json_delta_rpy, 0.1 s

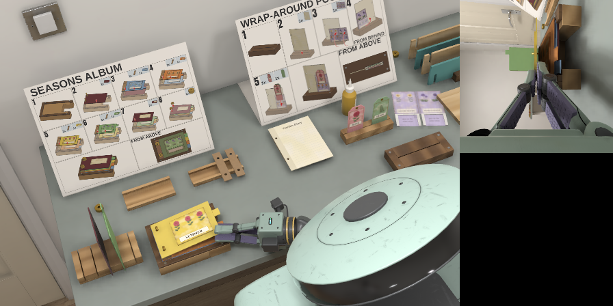R 608 77 67, 50 86 -10, -1 -12 -99, 1. Base. Camera -224 288 1337, 62 -19 -76, -39 -92 -9

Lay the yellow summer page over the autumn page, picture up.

{"arm": {"position": {"x": 0.3, "y": -0.4, "z": -1.7}, "rotation": {"roll": 0.2, "pitch": 0.1, "yaw": 0.0}, "grip": 0.00}}
